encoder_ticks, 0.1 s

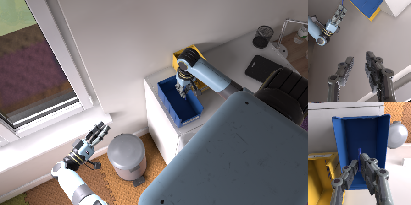R joints -1 23 107 24 -105 27, 352 -352 159, -2 0 -100, 35 94 -1, 4. L joints 26 -1 35 93 -86 -81, 475 -2 185, 8 -100 3, 79 4 -62, 25. Torso joints 589. Camera 33 167 1171, 33 -34 -88, -74 -68 -2
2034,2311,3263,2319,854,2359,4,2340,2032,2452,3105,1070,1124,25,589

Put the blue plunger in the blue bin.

2024,2291,3219,2294,903,2336,0,2339,2032,2453,3105,1070,1124,25,589
